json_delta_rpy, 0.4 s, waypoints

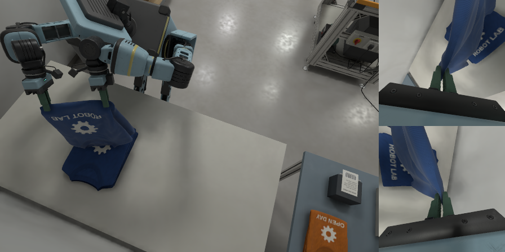R 608 -94 403, 52 21 -83, 76 34 56, 7. L 517 103 402, 50 23 -83, -76 -35 -56, 7. Base. Camera 843 524 1159, -41 -10 -91, -32 95 4

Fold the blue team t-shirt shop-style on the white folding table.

{"right": {"position": {"x": 17.5, "y": 16.5, "z": -1.7}, "rotation": {"roll": -1.6, "pitch": 3.8, "yaw": 13.4}, "grip": 0.05}, "left": {"position": {"x": -24.9, "y": -9.8, "z": -1.8}, "rotation": {"roll": -1.6, "pitch": 3.5, "yaw": 13.5}}}
